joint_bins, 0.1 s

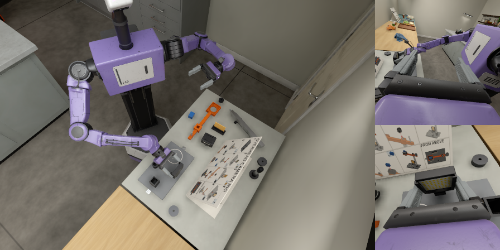R joints 57 26 98 92 0 50 46, 618 31 82, 74 42 -53, 49 -87 1, 79. L joints 126 132 66 134 130 91 -92, 297 279 355, 20 -98 -7, -98 -20 8, 94. Torso joints 826. Base. Camera 905 -88 1166, -42 23 -88, 40 91 5

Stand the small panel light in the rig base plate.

127 128 128 127 127 127 129 188 128 128 128 128 128 128 128 255 128 128 128 128
